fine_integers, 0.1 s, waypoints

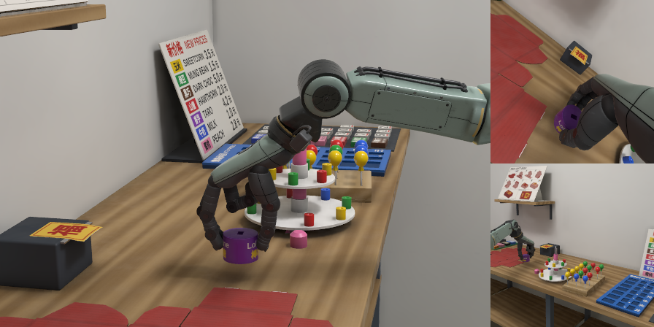R 672 200 915, 0 0 -100, 100 0 0, 47, tips 19 23 149, 31 89 150, 8 89 150, -13 50 69. Base. Camera 317 1330 1324, 28 -93 -24, -96 -29 -2
67237,19980,91542,-22165,-22202,-36,4733,1912,2294,14874,3080,8925,14985,780,8949,14971,-1349,4978,6924,0,0,0

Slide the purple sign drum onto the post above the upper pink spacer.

67238,19982,91834,-22309,-22158,16,3196,1934,3131,14758,3041,8442,14904,780,8549,14871,-1349,5146,6736,0,0,0
